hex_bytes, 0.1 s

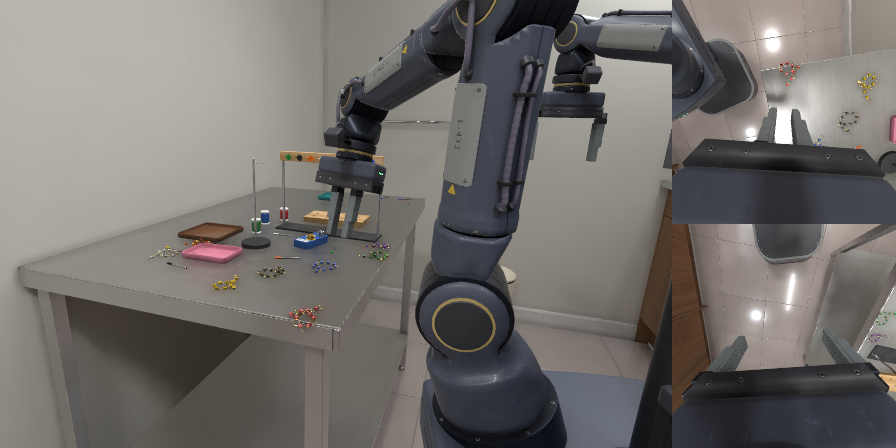R 459 59 815, 0 100 0, -100 0 9, 110. L 10 184 666, -18 97 -17, -84 -6 55, 20. Base. Camera 324, 0 25 97, 100 -2 0

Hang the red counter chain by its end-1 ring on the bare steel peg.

80080080080080080000082881592280484789CD15800800800
